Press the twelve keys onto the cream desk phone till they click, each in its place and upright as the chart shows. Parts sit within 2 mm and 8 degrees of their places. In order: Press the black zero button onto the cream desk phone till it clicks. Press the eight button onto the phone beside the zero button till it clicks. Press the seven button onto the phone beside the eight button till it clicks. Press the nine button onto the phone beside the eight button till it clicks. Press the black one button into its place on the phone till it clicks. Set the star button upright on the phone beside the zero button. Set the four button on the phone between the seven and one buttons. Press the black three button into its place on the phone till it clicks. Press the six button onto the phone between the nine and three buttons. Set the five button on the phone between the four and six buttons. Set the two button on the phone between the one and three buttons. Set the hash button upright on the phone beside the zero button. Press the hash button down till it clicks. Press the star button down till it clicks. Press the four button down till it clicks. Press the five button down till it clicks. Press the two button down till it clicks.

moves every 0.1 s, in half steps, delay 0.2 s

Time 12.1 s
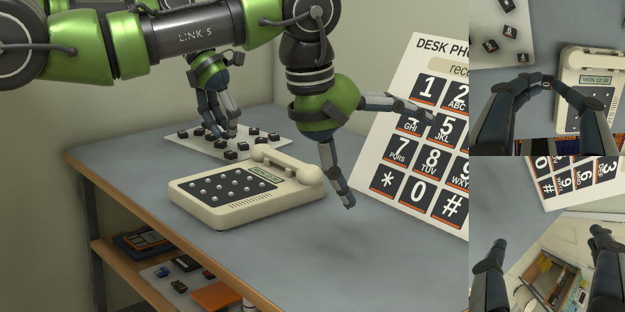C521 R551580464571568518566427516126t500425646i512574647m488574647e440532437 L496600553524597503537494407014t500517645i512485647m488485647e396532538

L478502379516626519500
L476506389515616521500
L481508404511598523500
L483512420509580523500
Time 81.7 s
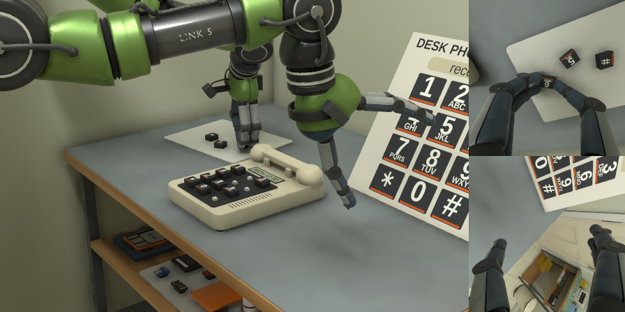C521 R552580464571568518566427516126t500425646i512574647m488574647e439532437 L505615587500600500467500594018t500519645i512484646m488484646e436522549

L490450424514492445500t500493497i500507498
L490456399509490441500t500492497m500504499
L492464384503490442500i500508498
L494472371492490451500i500509497
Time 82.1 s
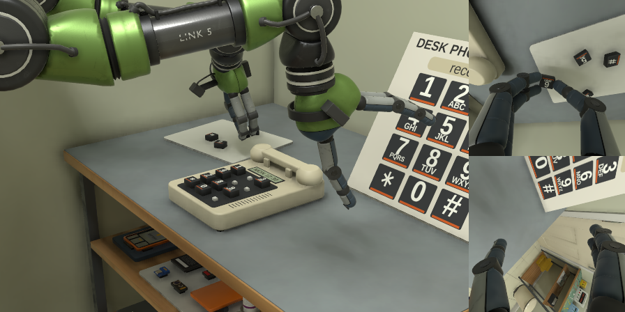C521 R551580464571568518566427516126t500425646i512574647m488574647e439532437 L505605575530595510463502593016t500518644i512483647m488486645e412530540

L496478363482490466500
L499482359476490486500
L500486358474490506500
L502492362476490526500
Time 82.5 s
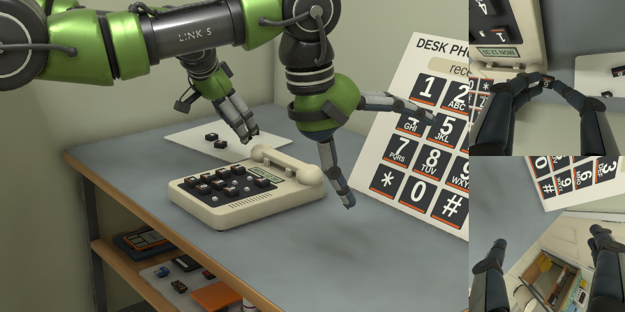C521 R551580464571568518566427516126t500425646i512574647m488574647e440532437 L505601551550586507459517589015t500517644i512483647m488487645e400532538

L504498368480490544500
L506506383487490556500
L506510399494492561500i500510496m500501500
L505516425501494557500
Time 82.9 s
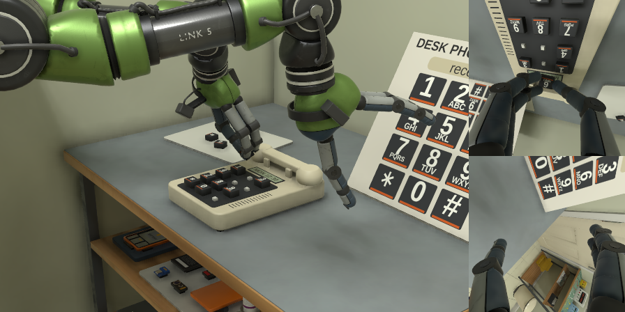C521 R551580464571568518566427516126t500425646i512574647m488574647e440532437 L506600530535594499450519585015t500517644i512483647m488487645e409531535

L504520447502496547500
L500516472503498528500
L497510488501498513500
L495504499
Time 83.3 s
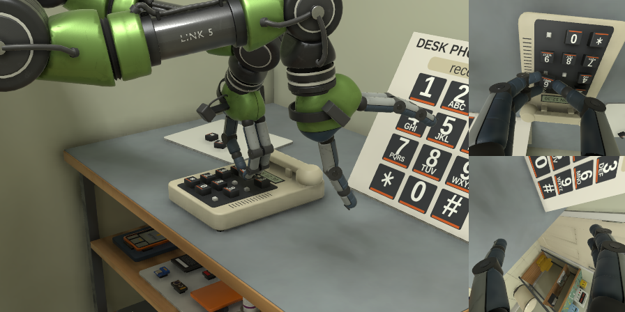C521 R552580464571568518566427516126t500425646i512574647m488574647e440532437 L507604517502600500443501582015t500517644i512483647m488487646e436522526

hold
hold
hold
hold
